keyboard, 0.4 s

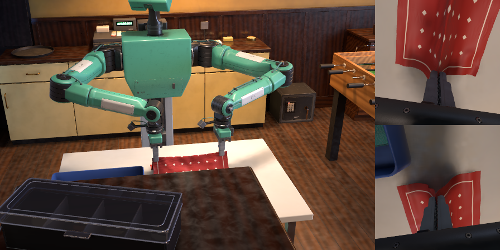R -138 864 1561, 0 100 1, -18 -1 98, 3. L 132 865 1606, 0 100 0, -18 0 98, 2. Base. Camera 954, 0 42 91, 100 1 0

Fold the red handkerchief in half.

R> d1 r69 s28 e1 z2 L> r69 s31 e1 z2
